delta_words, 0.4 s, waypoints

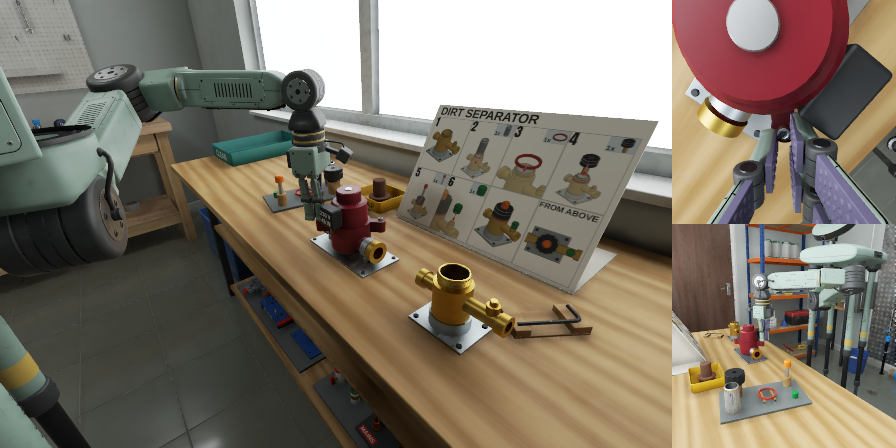R -63 295 653, 0 100 0, -32 0 -95, 8. Base. Camera 390, -3 45 89, 100 7 0

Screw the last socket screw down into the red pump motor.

R right 2 away 2 cw 25 close 1 B500500500
